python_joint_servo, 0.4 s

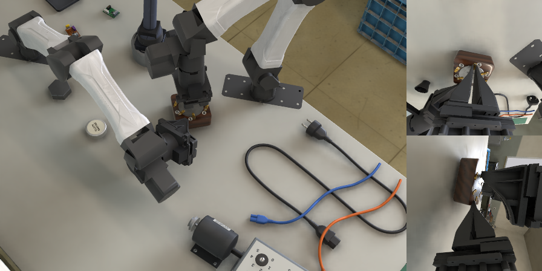R joints 51 64 48 82 21 -29, 214 132 43, -78 52 -34, -41 -2 91, 0. L joints 58 -17 134 61 96 83, 138 127 49, 10 5 -99, -42 91 0, 5. Camera 908 300 1171, -51 -9 -86, -20 98 2
right.servo_j([0.890, 1.119, 0.841, 1.426, 0.359, -0.502])
right.gripper.move(0.000)
left.servo_j([1.015, -0.288, 2.345, 1.070, 1.681, 1.445])
left.gripper.move(0.005)

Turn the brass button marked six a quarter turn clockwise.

left.servo_j([1.016, -0.286, 2.343, 1.066, 1.680, 1.416])
left.gripper.move(0.002)
